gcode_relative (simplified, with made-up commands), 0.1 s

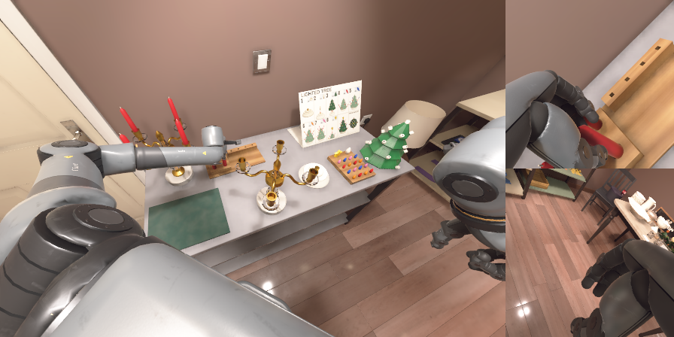R 358 -287 340, 0 -5 -100, -13 -99 5, 37, tips 16 20 123, 26 73 124, 6 74 125, -13 41 66. L 586 397 107, 2 -1 -100, -83 -56 -1, 28, tips 17 -24 123, 26 -69 124, 6 -69 124, -13 -40 67. Base. Head 24 50. Camera 120 32 684, 59 26 -77, 41 -91 0

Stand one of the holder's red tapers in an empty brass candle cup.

T2 G91 G1 X0.0 Y0.0 Z0.0 A0.0 B0.0 C0.0 S23.8
T2 M100 (thumb) -0.1 -4.2 0.0
T2 M100 (index) 0.1 3.8 -0.1
T2 M100 (middle) 0.0 4.2 -0.1
